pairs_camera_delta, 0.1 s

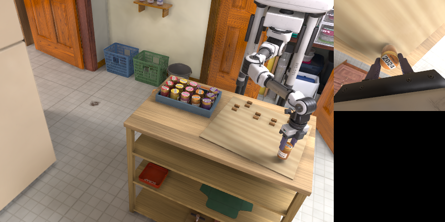R 543 158 1243, -6 79 60, 94 -16 31, 47. Base. Camera 1783, 6 -79 -60

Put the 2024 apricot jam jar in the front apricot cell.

position x=-25 y=-41 z=+18 rotation rx=-0.1 ry=+0.1 rz=+0.0 grip=-10 | base forward=+0 left=+0 turn_left=+0.0
